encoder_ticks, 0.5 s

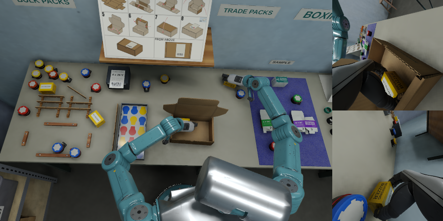R joints 67 39 -50 55 79 -44 -70, 708 -352 32, 44 -24 -87, 52 85 3, 67, tips 15 6 124, 21 87 126, 4 88 125. L joints 59 22 -64 106 51 -67 -44, 486 -14 38, 51 1 -86, 22 97 14, 73, tips 15 -3 124, 22 -91 125, 4 -91 125. Torso joints 250. Base. Camera 132 192 1095, 39 -11 -92, -17 -98 5
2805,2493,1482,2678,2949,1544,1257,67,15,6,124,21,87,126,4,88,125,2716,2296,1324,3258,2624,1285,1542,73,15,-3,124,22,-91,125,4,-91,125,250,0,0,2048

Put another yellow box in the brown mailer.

2842,2598,1462,2865,2949,1458,1397,51,15,17,124,21,79,126,4,82,125,2774,2313,1374,3353,2668,1180,1633,85,15,3,124,22,-97,125,4,-97,125,249,0,0,2048
